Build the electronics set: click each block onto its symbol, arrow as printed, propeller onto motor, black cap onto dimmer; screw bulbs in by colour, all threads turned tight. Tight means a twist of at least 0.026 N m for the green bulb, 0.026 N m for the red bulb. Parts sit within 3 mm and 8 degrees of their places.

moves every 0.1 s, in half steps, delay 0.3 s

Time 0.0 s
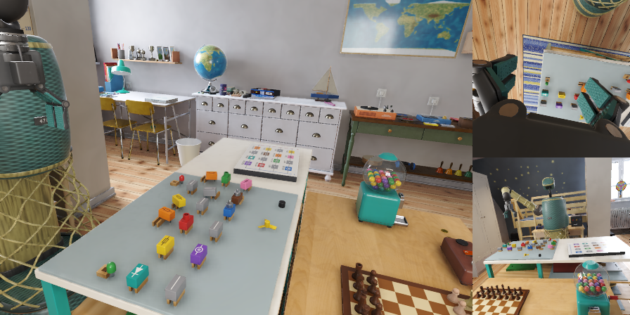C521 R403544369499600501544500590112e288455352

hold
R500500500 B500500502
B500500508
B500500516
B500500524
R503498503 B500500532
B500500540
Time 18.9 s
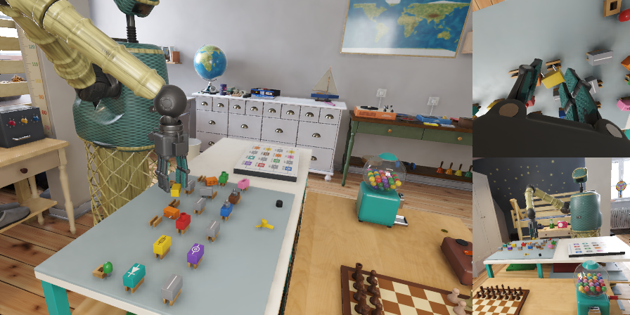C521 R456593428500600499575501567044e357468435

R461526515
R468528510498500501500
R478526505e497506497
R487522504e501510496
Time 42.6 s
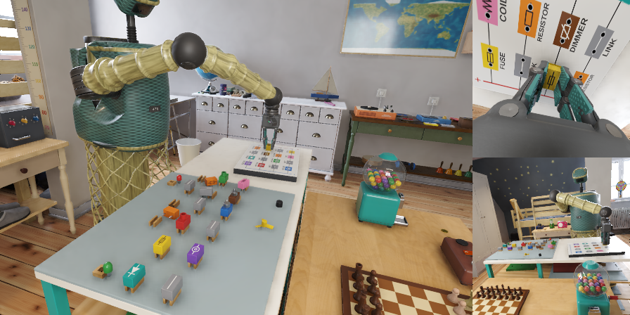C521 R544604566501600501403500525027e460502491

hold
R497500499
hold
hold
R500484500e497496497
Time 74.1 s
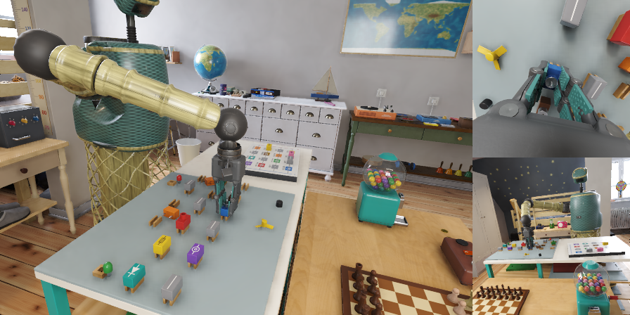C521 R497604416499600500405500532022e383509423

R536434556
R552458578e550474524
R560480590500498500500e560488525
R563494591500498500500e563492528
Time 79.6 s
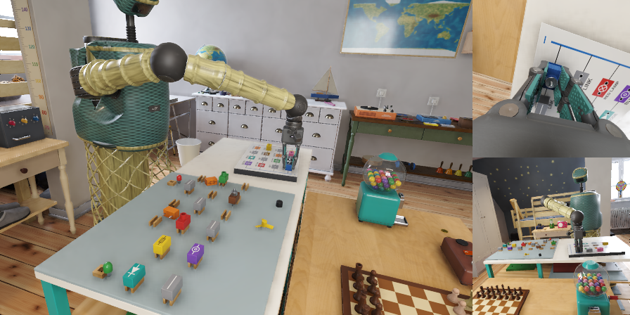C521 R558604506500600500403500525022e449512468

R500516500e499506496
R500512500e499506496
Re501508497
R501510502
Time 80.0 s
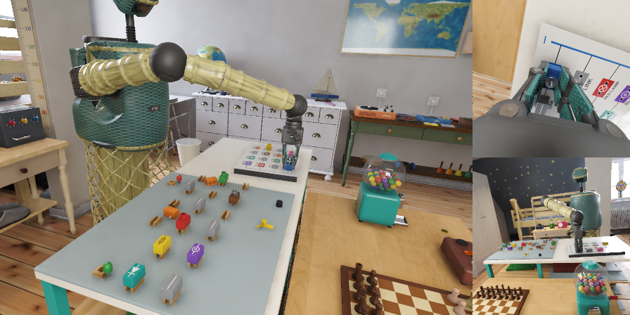C521 R558604506500600500403500525022e449512468

R500510500
hold
R499502498
R500496500
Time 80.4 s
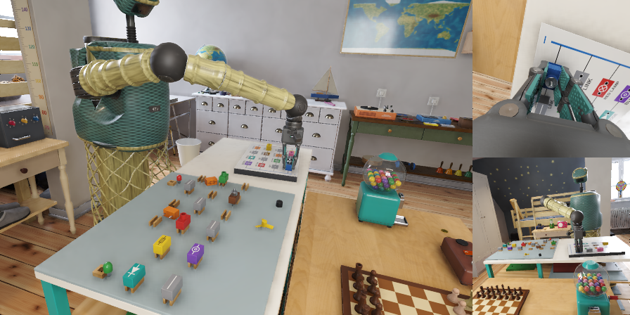C521 R558604506500600500403500525022e449512468

hold
hold
R499496498
hold
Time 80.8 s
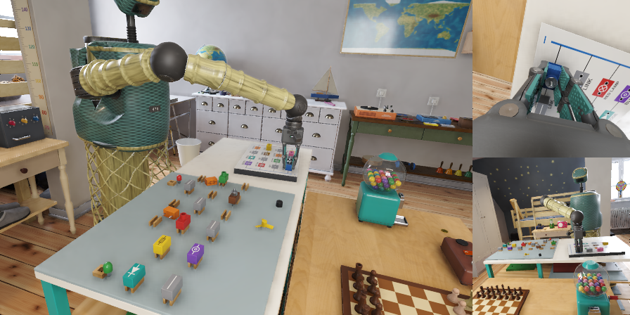C521 R558604506500600500403500525022e449511468

hold
R500496500500500500516
hold
hold
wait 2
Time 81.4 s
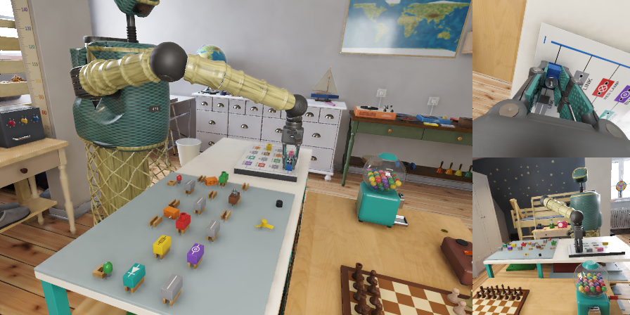C521 R558604506500600500403500525027e449511468

hold
R501500502
hold
hold
R500484500
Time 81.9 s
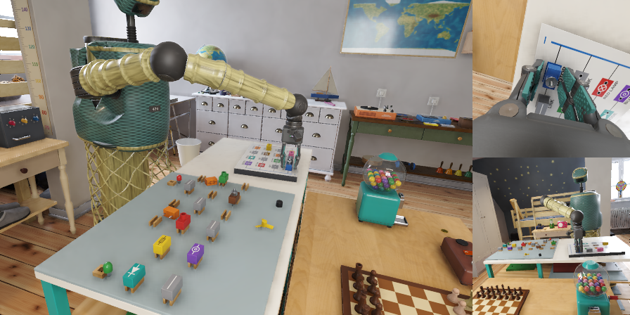C521 R558604506500600501403500525038e449511468

R497464497e492486494
R483446478e476474478
R467440454e459464463
R451454432e443466447
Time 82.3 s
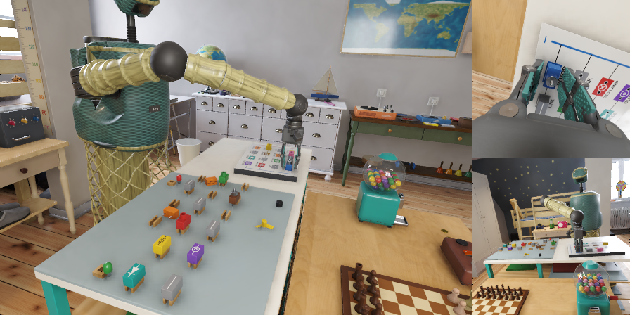C521 R558601506500600501403500525038e448509468

R441478418500502500506e436478438
R434494412e431488434
R434498412e430492438
R436498411e432492444
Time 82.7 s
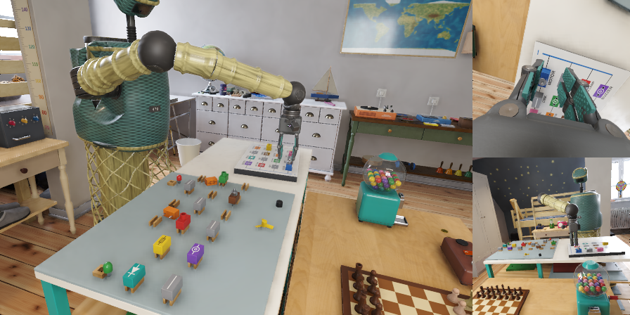C521 R550591495501600500403501525038e437503457

R434500412501502502500e431494446
R434500410e429496449
R436500409e429498453
R436500411500502500500e427500456
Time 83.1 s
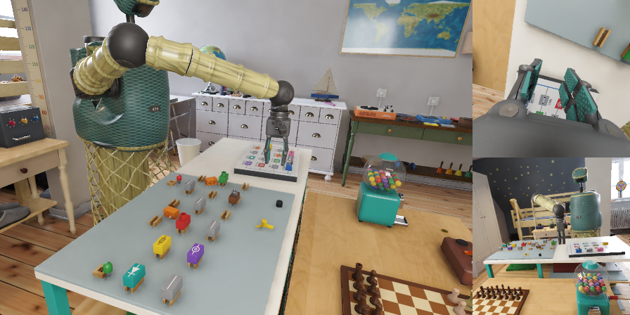C521 R537591478501600500403501526044e425501447

R437500413e428504458
R435500414e432502463
R434500412499502503500e428502466
R436498411e432504469
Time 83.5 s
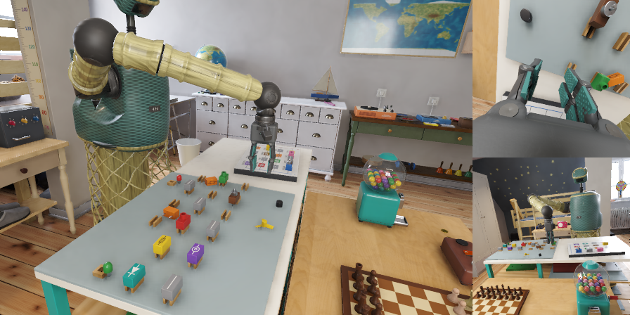C521 R523591458501600501404501527044e408501436

R437500413e432508471
R437500413e431506474
R434500412500502500500e434506477
R436498411e433508479
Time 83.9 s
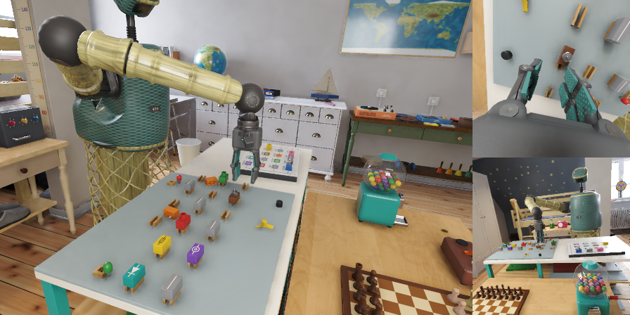C521 R509591439500600500404500528044e393501428

R437498413e433510481
R437498415498502501500e440510483
R435500414e441512485
R434500412e444510488
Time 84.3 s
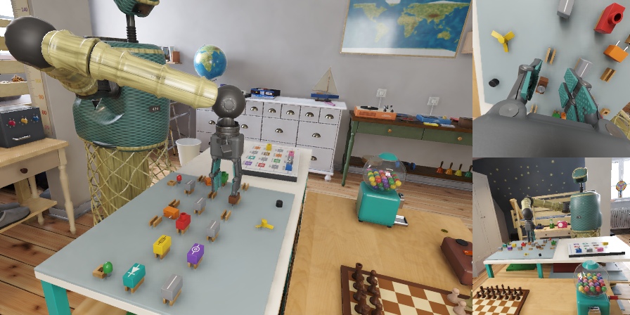C521 R493591417501600501404500529044e374504422

R436500409e444512490
R437500413500502500500e451514490
R437500415e456512493
R444502423498502501500e463510495
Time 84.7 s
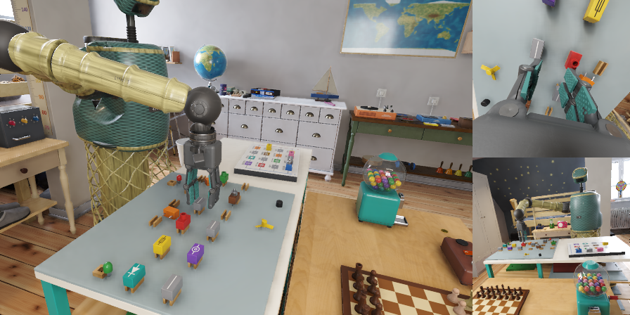C521 R480591400501600500404501529044e364506420

R453504437e473508496
R468508460e482508497
R482508476
R493506490
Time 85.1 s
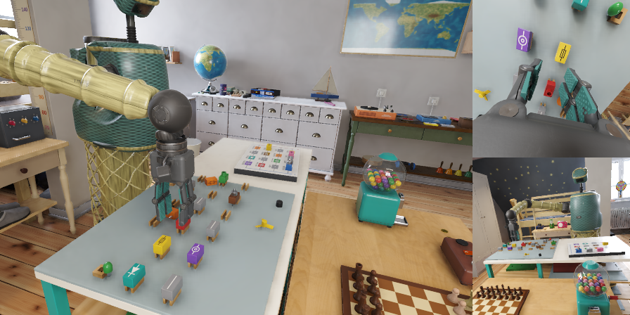C521 R467591381501600500405501531044e354509418

R499500498
hold
hold
hold
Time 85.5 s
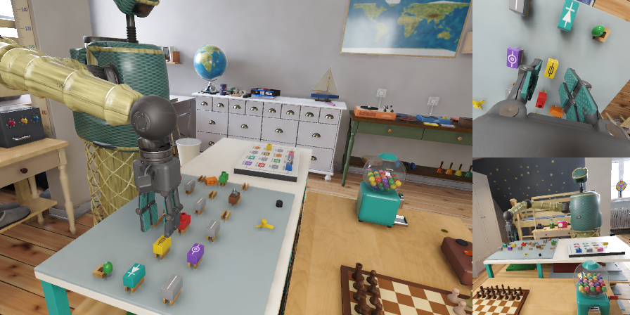C521 R462593375501600500405501531044e352510418

R503498503
hold
R503498503
hold
hold
